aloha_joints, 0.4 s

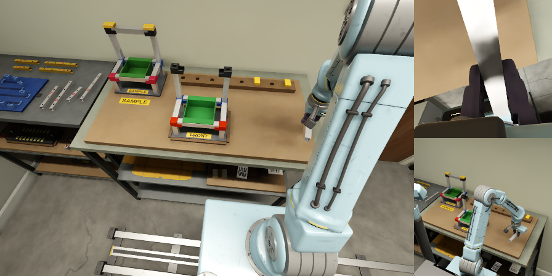R joints -5 24 -26 120 5 45 -31, 463 -115 130, 1 -1 -100, -21 -98 0, 19. Torso joints 534. Base. Camera 10 192 658, 54 6 -84, 10 -99 0
[-0.080, 0.425, -0.447, 2.097, 0.084, 0.779, -0.547, 0.27, 0.534, 0.000, 0.000, 0.000]

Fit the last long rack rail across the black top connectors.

[-0.334, 0.334, -0.548, 2.005, -0.041, 1.005, -0.121, 0.15, 0.534, 0.000, 0.000, 0.000]
